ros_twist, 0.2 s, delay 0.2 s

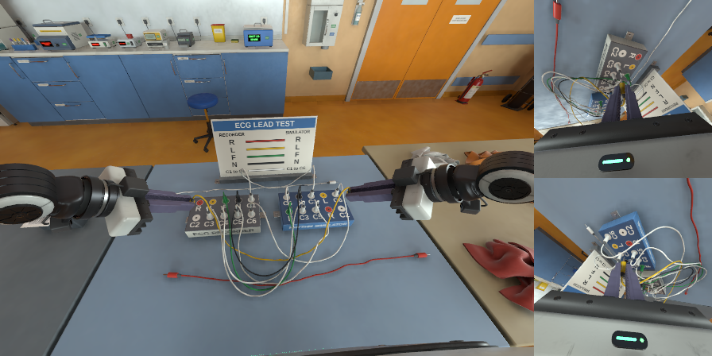R 439 -262 160, 51 43 -74, -79 58 -21, 11. L 438 181 165, 47 -46 -76, 83 51 21, 11. Base. Head -4 46. Camera 150 -6 537, 70 -5 -72, -7 -100 0

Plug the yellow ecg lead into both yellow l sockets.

right_twist: {linear: {x: 0.102, y: 0.029, z: -0.003}, angular: {x: 0.45, y: -0.18, z: -0.52}}
right_gripper: {position: 0.000}
left_twist: {linear: {x: 0.101, y: -0.030, z: -0.003}, angular: {x: -0.44, y: -0.14, z: 0.45}}
left_gripper: {position: 0.000}
cmd_vel: {linear: {x: 0.000, y: 0.000}, angular: {z: 0.00}}
head: {pan: 0.00, tilt: 0.00}
